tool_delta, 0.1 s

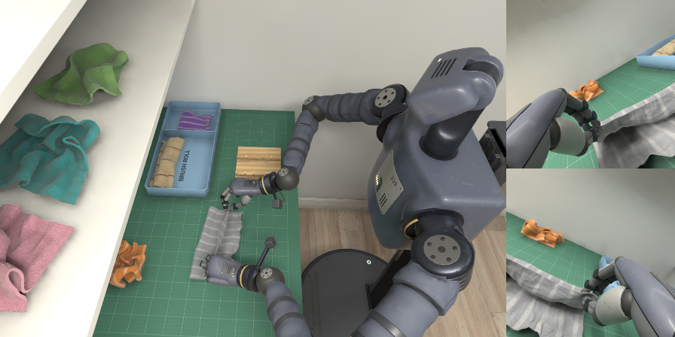R -77 1001 645, -48 86 -16, -88 -45 17, 0, tips 16 43 122, 24 55 125, 6 54 123, -10 43 56, -22 42 51. L -116 1000 439, -38 87 32, 88 45 -17, 0, tips 16 -44 122, 24 -55 124, 6 -53 124, -10 -43 56, -22 -42 51. Base. Camera 1840, 0 78 63, 100 0 0

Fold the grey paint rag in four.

R500489503494500499500t501505498i499496499m501499499r500500500l501499501 L499510503506500501500t500495498i499503499m500502499r500501500l500500500 B500500500
